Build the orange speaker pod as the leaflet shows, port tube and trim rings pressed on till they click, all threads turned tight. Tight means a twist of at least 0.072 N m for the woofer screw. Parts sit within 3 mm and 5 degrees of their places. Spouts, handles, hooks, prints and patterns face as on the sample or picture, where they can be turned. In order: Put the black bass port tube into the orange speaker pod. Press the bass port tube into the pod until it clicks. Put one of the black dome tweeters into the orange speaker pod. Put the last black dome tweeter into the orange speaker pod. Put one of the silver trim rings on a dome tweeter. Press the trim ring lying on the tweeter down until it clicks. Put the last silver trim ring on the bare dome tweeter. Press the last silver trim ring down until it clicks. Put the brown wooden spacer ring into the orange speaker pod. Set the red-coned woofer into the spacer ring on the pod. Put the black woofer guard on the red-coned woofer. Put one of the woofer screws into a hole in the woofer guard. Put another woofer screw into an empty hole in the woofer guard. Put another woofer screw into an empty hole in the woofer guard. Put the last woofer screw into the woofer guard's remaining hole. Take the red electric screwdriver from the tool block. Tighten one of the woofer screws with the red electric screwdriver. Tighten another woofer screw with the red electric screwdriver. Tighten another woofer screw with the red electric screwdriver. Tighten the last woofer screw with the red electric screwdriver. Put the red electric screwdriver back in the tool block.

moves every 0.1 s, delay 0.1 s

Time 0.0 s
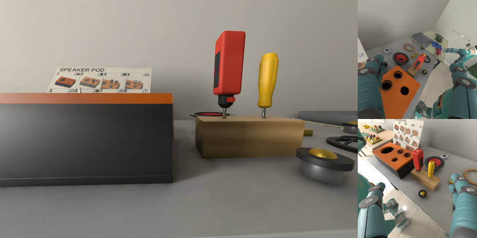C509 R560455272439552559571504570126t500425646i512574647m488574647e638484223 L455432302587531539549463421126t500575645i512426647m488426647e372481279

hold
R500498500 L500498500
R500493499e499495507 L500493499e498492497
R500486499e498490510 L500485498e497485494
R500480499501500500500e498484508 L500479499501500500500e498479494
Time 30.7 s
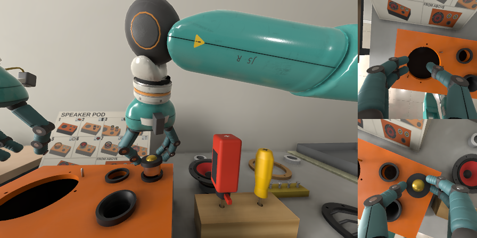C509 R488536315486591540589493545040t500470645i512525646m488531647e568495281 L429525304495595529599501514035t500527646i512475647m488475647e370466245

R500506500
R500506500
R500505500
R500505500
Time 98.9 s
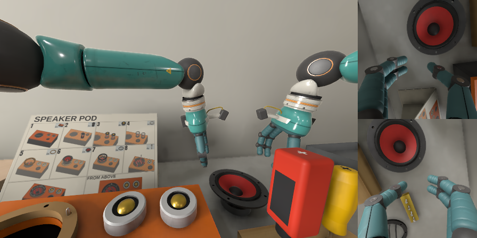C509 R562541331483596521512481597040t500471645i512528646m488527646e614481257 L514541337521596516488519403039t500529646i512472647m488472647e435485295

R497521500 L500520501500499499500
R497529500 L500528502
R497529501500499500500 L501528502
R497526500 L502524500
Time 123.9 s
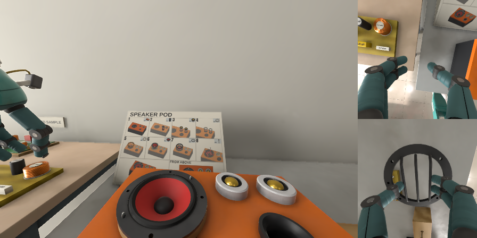C509 R659541282507599509497509401052t500465645i512534647m488534647e637459207 L425522304496595530600505499040t500529646i512472647m488472647e366461244

R458491534503485497500
R459491533503485497500
R458491533503485497500
R458491533503485497500e496508525
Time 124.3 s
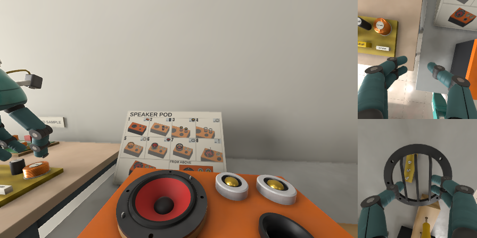C509 R642537296510598516521513403052t500465645i512534647m488534647e637463214 L425522304496595530600505499040t500529646i512472647m488472647e366461244

R459491533503485497500
R459491533503484496500
R458493531503484496500
R456490529503484497500
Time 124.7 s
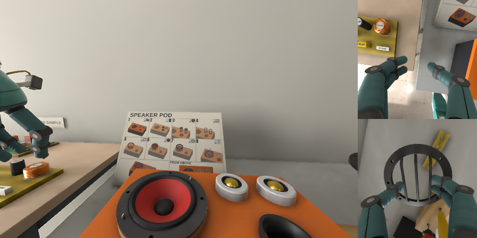C509 R624534311511597522543516411052t500465645i512534647m488534647e634468225 L425522303496595530600505499040t500529646i512472647m488472647e366461244

R455490526502484497500
R453490523502483497500
R451490519502482497500
R449489515501482497500
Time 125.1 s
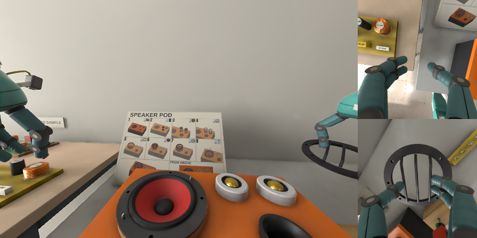C509 R604529323509596528564516425052t500465645i512534647m488534647e630471238 L425522304496595530600505499040t500529646i512472647m488472647e366461244

R449489510500483497500
R448489506500482497500
R448490501499482498500e483497524
R448490497498483498500e482495523
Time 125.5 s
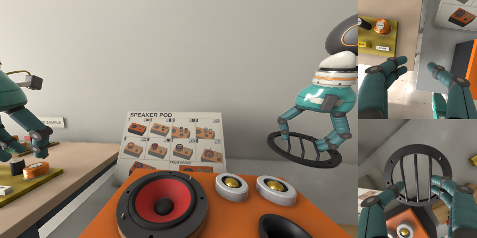C509 R582525328506595530583513445052t500465645i512534647m488534647e623472249 L425522304496595530600505499040t500529646i512472647m488472647e366461244

R448489493498483498500
R449488490498483498500
R450491485497484498500
R451491483496484498500
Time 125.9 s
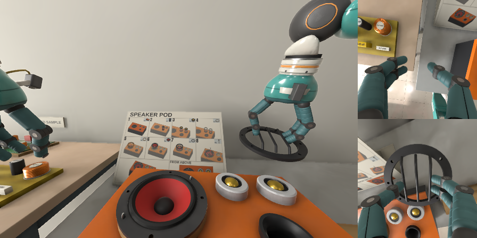C509 R559520325501596528594508468052t500465645i512534647m488534647e614470259 L425522304496595530600505499040t500529646i512472647m488472647e366461244

R451490480496484498500
R452491478496485499500
R452491477496486499500
R452490478496485498500
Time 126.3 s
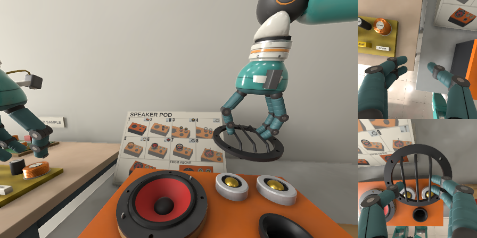C509 R538516317498597523599504490052t500465645i512534647m488534647e604469267 L425522304496595530600505499040t500529646i512472647m488472647e366461244

R452491478496485498500
R452491478496485498500
R453491478495485498500
R453492478495485499500
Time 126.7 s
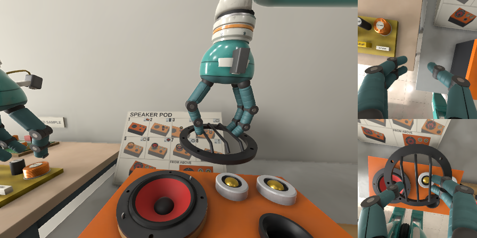C509 R517512307497599516599501513052t500465645i512534647m488534647e590466276 L425522304496595530600505499040t500529646i512472647m488472647e366461244

R457499480496484499500
R464507484496483498500
R475517489495483498500
R485525493495483498500
